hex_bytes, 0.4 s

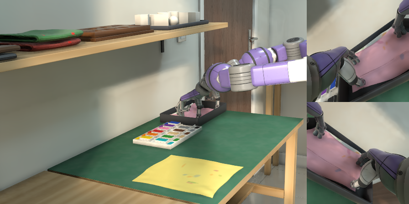R 242 521 2063, -8 100 5, -85 -9 52, 59, tips 15 10 124, 24 84 125, 6 84 125, -10 40 66. L 140 520 1909, -7 100 5, 85 8 -52, 59, tips 15 -10 125, 24 -84 126, 7 -84 126, -10 -40 66. Base. Camera 544, -1 23 97, 100 3 0

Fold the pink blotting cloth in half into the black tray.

80080381387F8008016657FD8257FF8007D78008007D67FF80080080080C8048077A27F380164D7FF7F480780081C800800828800800800800800800800
